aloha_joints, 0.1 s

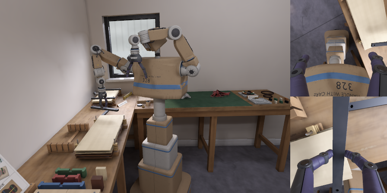R joints -27 128 -10 139 -39 -3 -41, 206 -430 160, -2 0 -100, -100 -7 2, 19, tips 0 -18 146, 0 18 146. L joints 164 -19 -128 78 -9 77 -44, 279 -51 465, 0 0 -100, 0 -100 0, 126, tips 0 75 146, 0 -74 147. Torso joints 618. Base. Camera 1358 563 688, -85 -44 -29, -44 89 -5
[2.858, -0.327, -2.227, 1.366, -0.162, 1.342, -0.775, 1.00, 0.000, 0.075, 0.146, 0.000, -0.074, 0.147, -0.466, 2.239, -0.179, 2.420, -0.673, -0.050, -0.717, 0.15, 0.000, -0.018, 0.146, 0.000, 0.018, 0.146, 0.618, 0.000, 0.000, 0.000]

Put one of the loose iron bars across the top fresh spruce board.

[2.859, -0.325, -2.225, 1.369, -0.163, 1.340, -0.774, 1.00, 0.000, 0.075, 0.146, 0.000, -0.074, 0.147, -0.678, 2.349, 0.098, 2.435, -0.663, -0.069, -0.702, 0.04, 0.000, 0.008, 0.132, 0.000, -0.020, 0.123, 0.618, 0.000, 0.000, 0.000]
